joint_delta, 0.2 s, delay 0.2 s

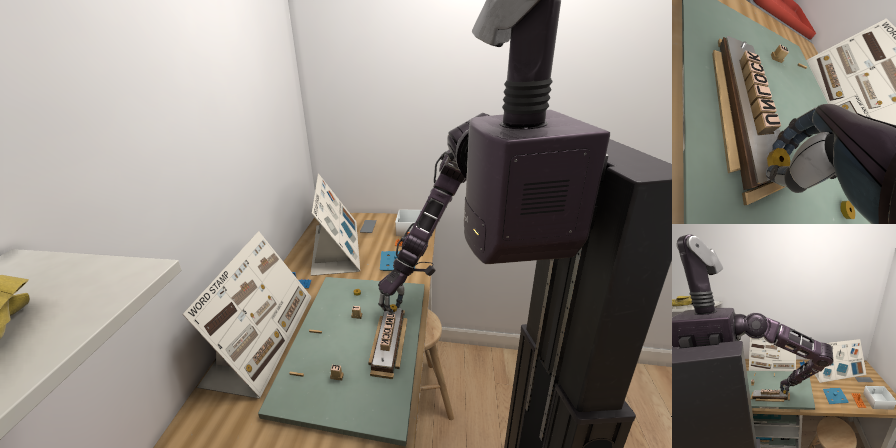R joints -26 65 -35 97 6 -4 40, 242 -313 66, -1 0 -100, 87 49 -1, 17, tips 12 24 104, 20 52 105, 6 54 105, -8 36 47, -19 35 43. Torso joints 889. Base. Camera 324 617 835, 6 -89 -45, -99 -1 -11

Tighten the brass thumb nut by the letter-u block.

R357196820596409209592485t504524491i498491497m499490496r500500500l500500500 B500500500
